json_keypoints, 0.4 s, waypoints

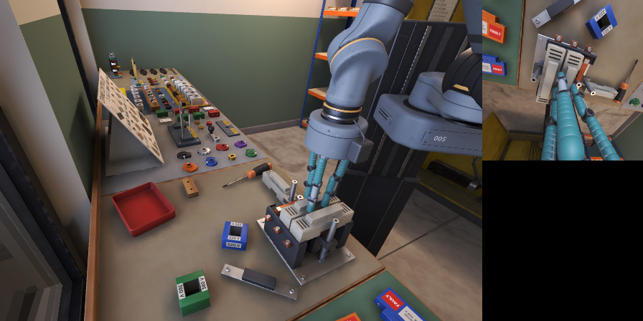R 289 -293 991, 0 -1 -100, 9 -100 1, 31. Base. Camera 712 -408 1345, -83 -11 -54, -16 99 4
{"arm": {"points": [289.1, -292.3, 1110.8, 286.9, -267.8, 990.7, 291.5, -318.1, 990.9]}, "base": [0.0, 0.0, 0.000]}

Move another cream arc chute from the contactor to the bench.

{"arm": {"points": [279.4, -299.5, 1188.0, 279.5, -283.1, 1068.0, 279.4, -316.8, 1068.1]}, "base": [0.1, 0.1, 0.000]}
